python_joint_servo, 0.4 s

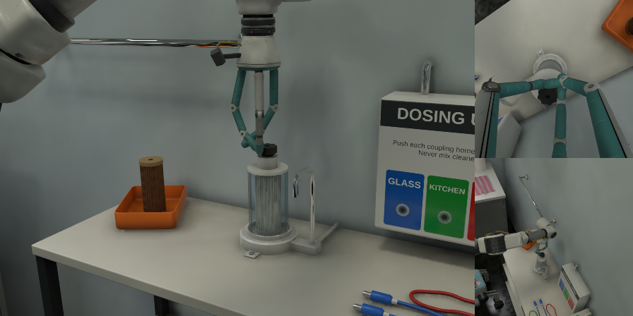R joints -22 133 10 90 -49 70 164, 535 -394 194, 0 1 -100, 92 39 1, 28, tips 0 -19 197, 2 -15 194, 27 -1 189. Torso joints 280. Base. Camera -349 -748 456, 87 39 -28, 40 -91 -3
arm.servo_j([-0.388, 2.323, 0.176, 1.572, -0.861, 1.216, 2.870])
arm.gripper.move(0.028)
arm.move_thumb(0.000, -0.019, 0.197)
arm.move_index(0.002, -0.015, 0.194)
arm.move_middle(0.027, -0.001, 0.189)
torso.move(0.280)
base.move(0.000, 0.000, 0.000)

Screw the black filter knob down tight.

arm.servo_j([-0.389, 2.322, 0.176, 1.569, -0.860, 1.217, 2.866])
arm.gripper.move(0.079)
arm.move_thumb(0.000, 0.023, 0.177)
arm.move_index(-0.050, -0.029, 0.158)
arm.move_middle(0.053, -0.031, 0.158)
